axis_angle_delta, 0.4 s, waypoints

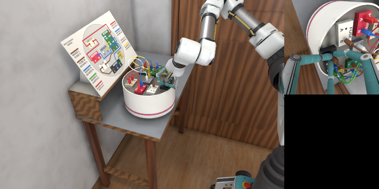R 560 -151 923, 38 -39 -84, 61 -58 54, 6, tips 0 -4 195, 11 4 198, -12 4 198. Base. Camera 339 714 1553, 29 -73 -61, -94 -32 -7

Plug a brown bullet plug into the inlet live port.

position: 0.0 0.0 2.6; rotation: 0.75 0.66 0.00 8.2; gripper: 1.1; thumb: 0.0 -0.3 0.0; index: 0.2 0.2 0.0; middle: -0.1 0.2 0.0
base: 0.0 0.0 0.0
